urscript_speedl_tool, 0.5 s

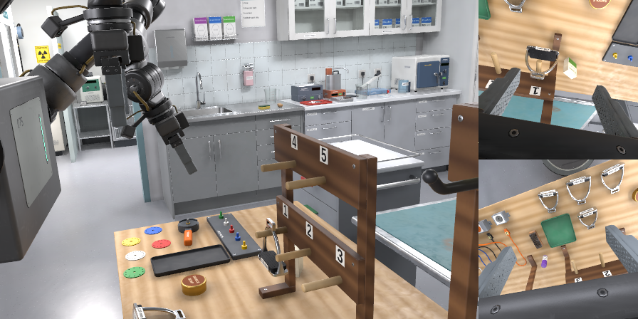R -190 94 680, 0 100 0, -21 0 98, 110. L -135 262 992, 38 92 11, -25 -2 97, 89. Camera 655, -1 26 97, 100 6 0

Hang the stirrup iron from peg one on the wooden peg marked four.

speedl(in_tool([0.001, -0.059, 0.002, 0.00, 0.00, 0.00]), a=5) # right
rq_move(0) # right
speedl(in_tool([-0.026, -0.056, 0.204, -0.04, -0.53, -0.05]), a=5) # left
rq_move(65) # left
